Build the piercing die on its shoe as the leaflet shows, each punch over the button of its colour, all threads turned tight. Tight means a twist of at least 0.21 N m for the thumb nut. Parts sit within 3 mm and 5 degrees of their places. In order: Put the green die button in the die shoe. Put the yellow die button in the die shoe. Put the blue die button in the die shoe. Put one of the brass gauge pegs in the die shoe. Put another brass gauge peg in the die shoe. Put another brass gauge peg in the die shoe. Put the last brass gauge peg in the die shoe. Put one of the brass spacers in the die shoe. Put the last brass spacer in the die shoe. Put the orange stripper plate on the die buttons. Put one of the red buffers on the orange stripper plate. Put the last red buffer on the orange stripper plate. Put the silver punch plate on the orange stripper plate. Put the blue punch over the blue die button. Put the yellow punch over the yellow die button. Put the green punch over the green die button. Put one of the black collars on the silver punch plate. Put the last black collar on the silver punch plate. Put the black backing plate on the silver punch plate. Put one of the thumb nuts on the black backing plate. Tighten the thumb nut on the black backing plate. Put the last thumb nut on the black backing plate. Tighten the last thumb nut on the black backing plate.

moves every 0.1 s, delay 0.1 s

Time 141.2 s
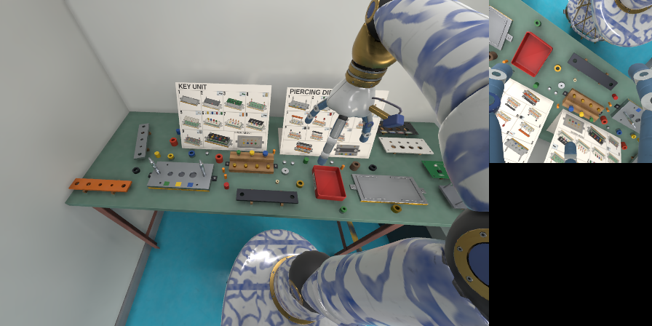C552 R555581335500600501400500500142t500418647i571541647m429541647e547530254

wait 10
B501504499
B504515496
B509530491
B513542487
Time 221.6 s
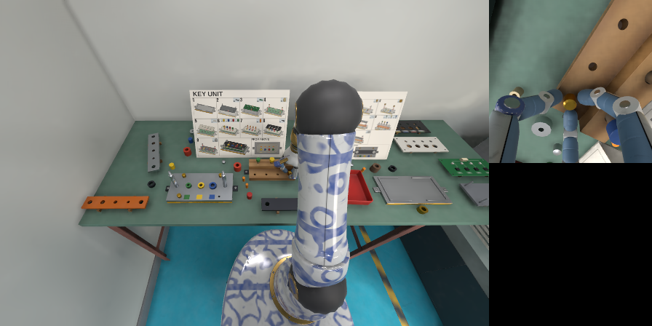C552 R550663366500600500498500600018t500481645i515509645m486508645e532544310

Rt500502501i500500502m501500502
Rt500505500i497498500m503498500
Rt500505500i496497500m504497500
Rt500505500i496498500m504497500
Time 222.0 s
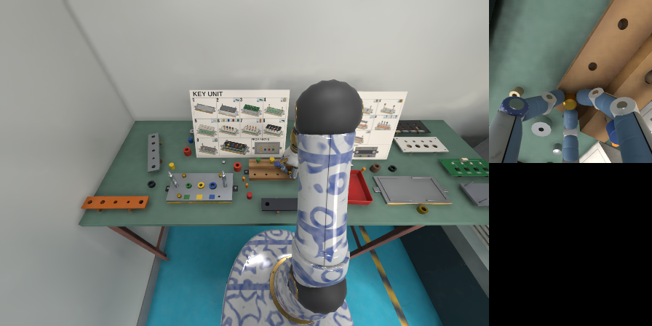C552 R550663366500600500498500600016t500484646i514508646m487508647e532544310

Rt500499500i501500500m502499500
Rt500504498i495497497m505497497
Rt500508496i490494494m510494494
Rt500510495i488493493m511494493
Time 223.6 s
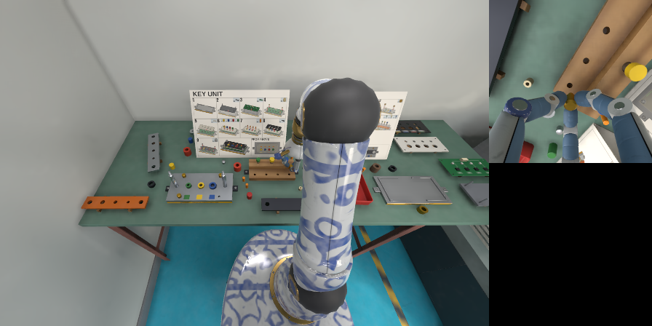C552 R548648365500600500499500600011t500486646i512507646m489506646e532540302

R457478484500504499500
R449486481499505499500
R448489480499505500500
R448490480500505501500
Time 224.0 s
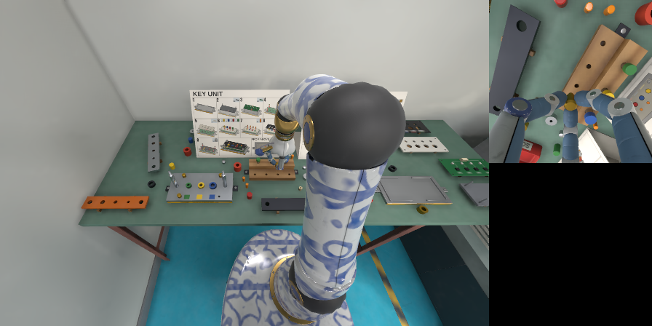C552 R529639358501600500505500600011t500486646i512507646m490506646e530534290

R448491481500504501500
R448491481500504500500
R448491481499505500500
R448491480499505501500
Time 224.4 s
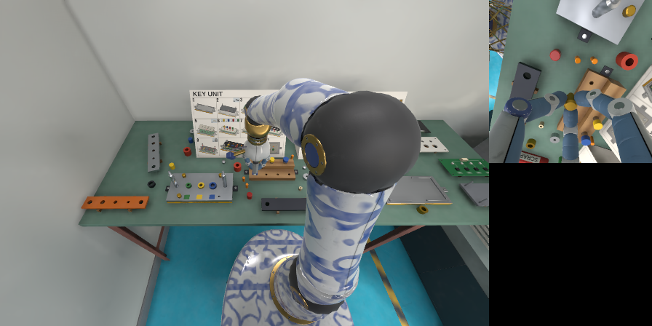C552 R508635350501600501511499599011t500486646i512507646m490506646e527532282

R448492481500505501500
R450499481500505501500
R453510482500505500500
R462527486500504500500e476507507
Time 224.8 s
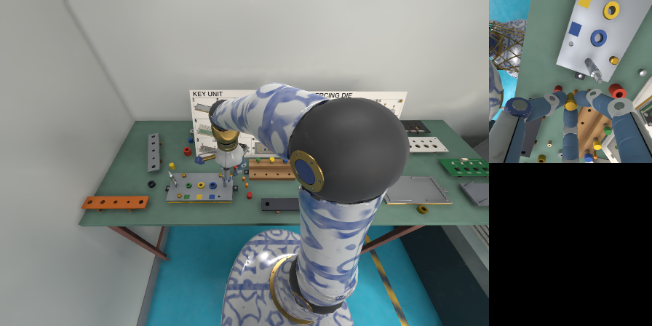C552 R486634342500600500519500598011t500486646i512507646m490506646e524532280

R471540490500504501500
R483543494500504501500
R491539497500503501500
R497530498
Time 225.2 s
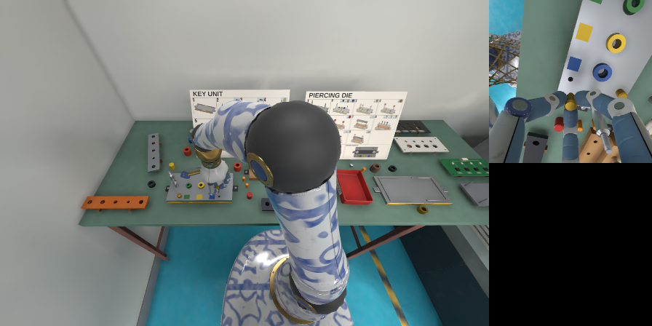C552 R476649338501600500525500597011t500486646i512507646m490506646e513536285

R499521499
R501510500
hold
hold
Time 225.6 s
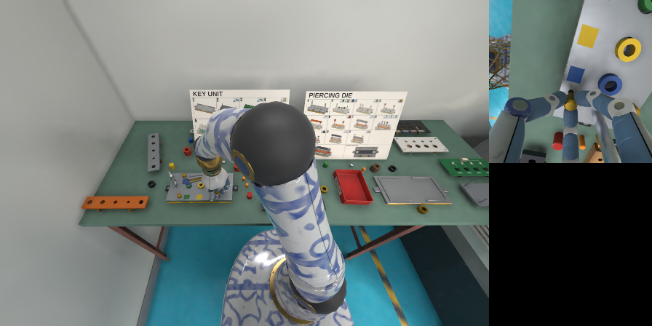C552 R475657338500600500525500597011t500486646i512507646m490506646e509539289

hold
R500500500
R500501500
R501502501
R501504501
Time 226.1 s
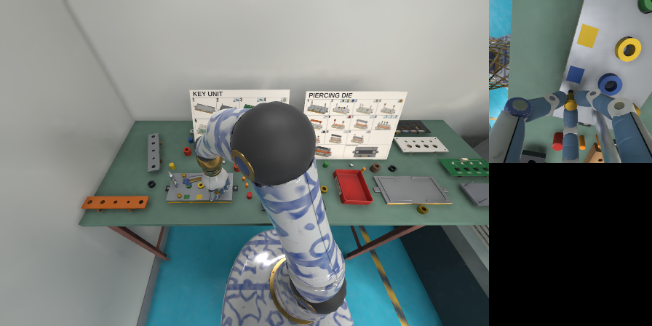C552 R475657338500600500525500597011t500486646i512507646m490506646e509539289

R500505500
R500506500
R500506500
R500506500
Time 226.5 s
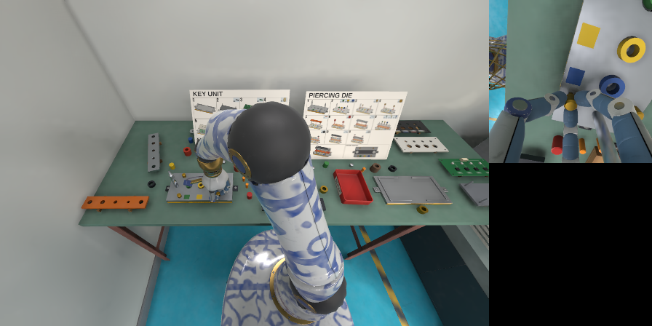C552 R475659338500600500525500597011t500486646i512507646m490506646e508540290

R500505500
R500505500
R500504500
hold
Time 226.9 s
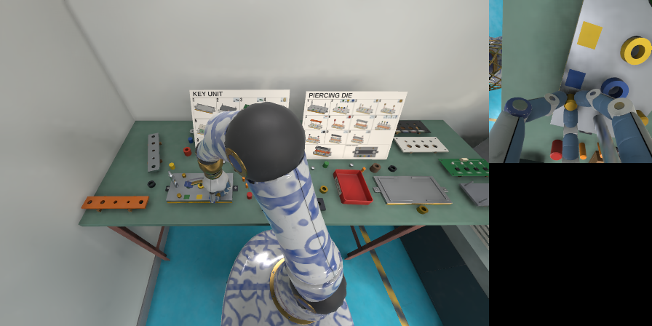C552 R475662338500600500525500597011t500486646i512507646m490506646e507541291

R500500500
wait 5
Rt500508497i490493495m509494495
Rt500503499i496497498m504498498
Rt500499500i501500500m499500500
Rt500499500i501501500m499501500
Rt500498500i501501500m499501500
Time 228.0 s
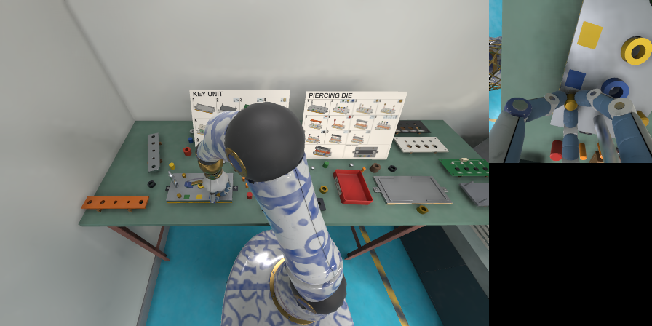C552 R475662338500600500525500597012t500486646i513507646m489507646e507541291

Rt500498500i502501500m498501500
Rt500494500i505502500m495503500
Rt500490500i509505500m491505500
Rt500489500i510505500
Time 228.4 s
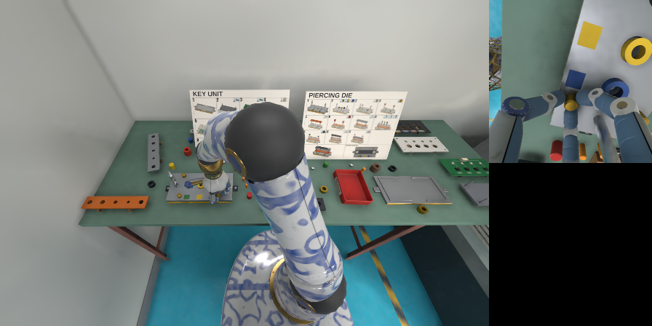C552 R475662338500600500525500597018t500483646i515509646m486508646e507541291

Rt500496500i508505500
R500499500i506503501m496502501
R500493500
R501484500t500496500i504502500m495502500
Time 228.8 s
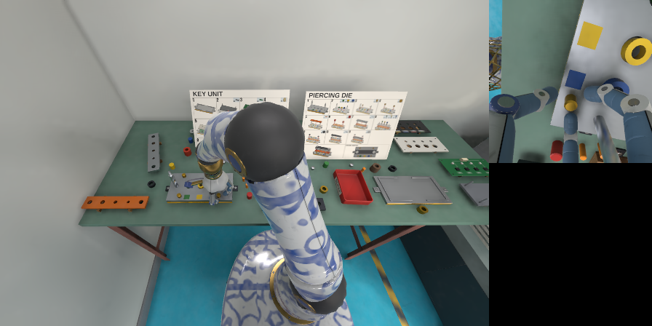C552 R475662338500600500525500597036t500474646i524514646m479513646e507541291

R503472500t500493500i503502500m494503500
R506462500500501500500i501501500
R515456499
R525455498
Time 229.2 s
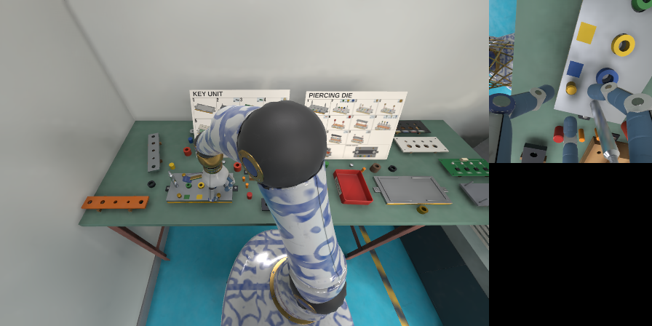C552 R476651338500600500525500597047t500469646i528516646m473515647e512537286

R535463497
R543473497
R550487496499501499500
R555497495
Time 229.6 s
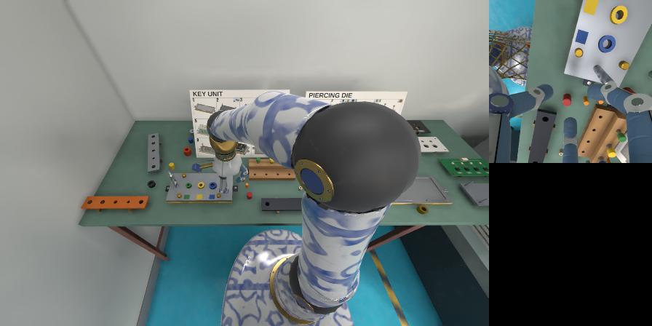C552 R489636337499600500526500597048t500468646i528516646m472516647e526531277

R555502496
R556503496500501500500
R557503495
R556503495
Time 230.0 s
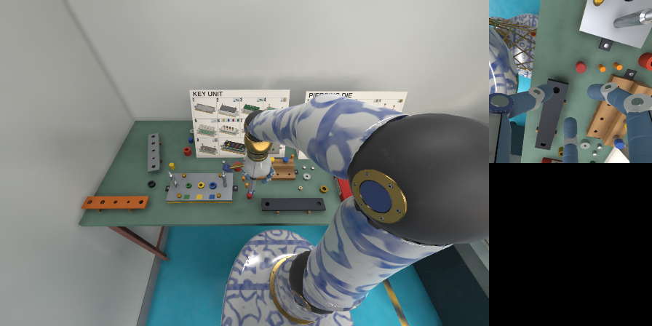C552 R512635335499600500527500596048t500468646i528516646m472516647e536530270

R556503496
R556503496
R557503496500501499500
R557503495
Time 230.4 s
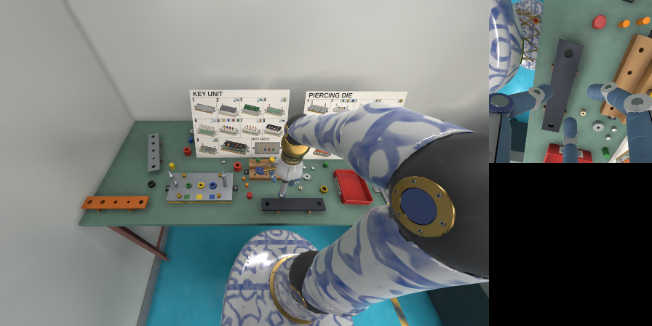C552 R536636333499600500527500596048t500468646i528516646m472516647e542529265

R557503496
R557502496
R556502496499501499500
R557503496
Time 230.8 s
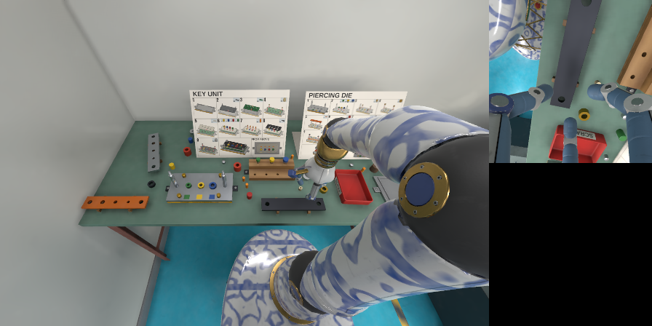C552 R559637331499600501528500596048t500468646i528516646m472516647e543529265

R557503496
R557503496
R557503496500501499500e497507538
R557503497
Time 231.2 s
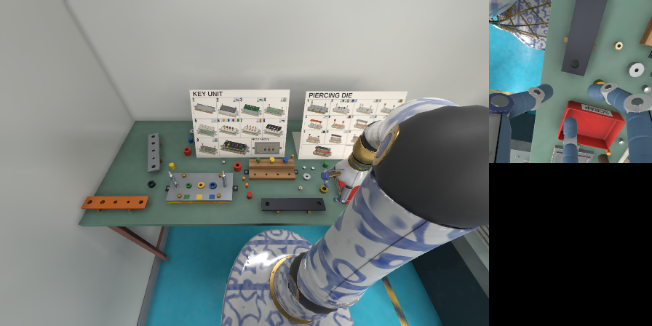C552 R582638329499600500529501596048t500468646i528516646m472516647e542530276

R557503497
R557503496
R557503496
R556503496500501499500
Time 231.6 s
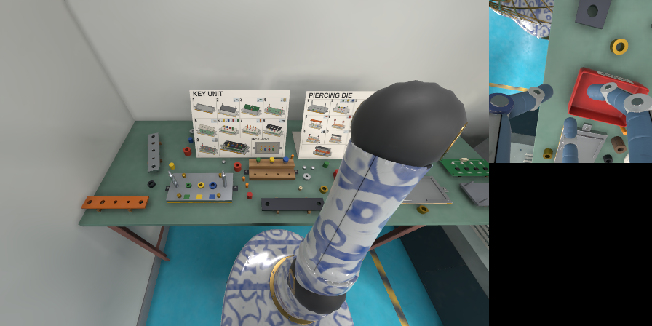C552 R606639328499600500530501596048t500468646i528516646m472516647e546535293

R556503496
R557503495
R557503496
R556502496501501499500
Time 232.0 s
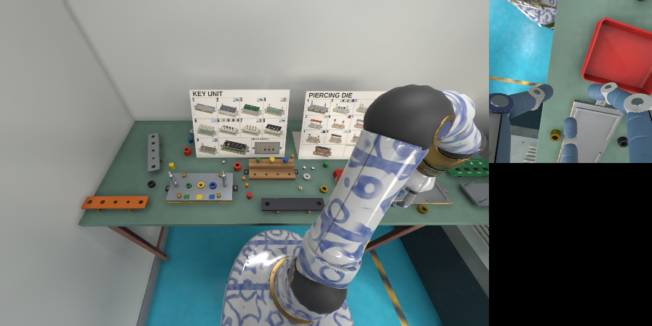C552 R629641326499600499530501595048t500468646i528516646m472516647e559544304

R556502496e540527513
R556503496
R557506496
R554510496500501499500
